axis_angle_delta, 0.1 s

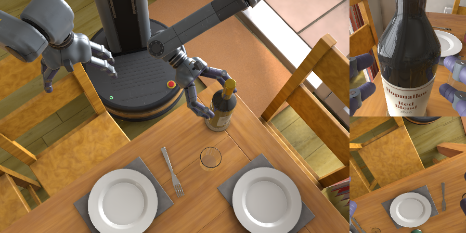R 510 -162 388, 0 0 -100, 0 100 0, 151, tips 22 -87 176, 22 87 176, -22 87 176, -22 -87 176. L 590 231 150, 77 54 -35, 57 -82 0, 95, tips 22 58 176, 22 -56 176, -22 -57 176, -22 57 176. Camera 989 -24 1282, -32 8 -94, 24 97 1

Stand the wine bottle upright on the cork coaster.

right position: 0.0 0.0 0.0
left position: -1.5 -1.0 0.4; rotation: -0.60 0.80 0.01 3.9; gripper: 11.5; thumb: 0.0 0.9 0.0; index: 0.0 -1.0 0.0; middle: 0.0 -1.0 0.0; ring: 0.0 1.1 0.0
